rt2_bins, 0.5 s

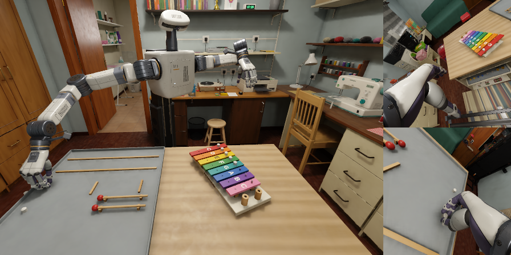R 191 -783 20, 0 0 -100, 77 -64 0, 9, tips 15 34 125, 24 57 126, 6 58 126, -10 40 66, -21 39 59. L 450 201 309, 0 0 -100, -88 48 0, 96, tips 15 12 123, 21 -106 124, 4 -106 125, -13 -107 122, -28 -104 102. Base. Camera 974 -717 533, -65 62 -45, 69 72 -1

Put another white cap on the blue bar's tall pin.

0 131 130 161 128 128 128 255 129 136 125 128 124 127 128 124 126 128 128 124 129 128 124 128 128 128 128 128 128 0 128 128 128 128 128 128 128 128 128 128 128 128 128 128 128 128 128 128
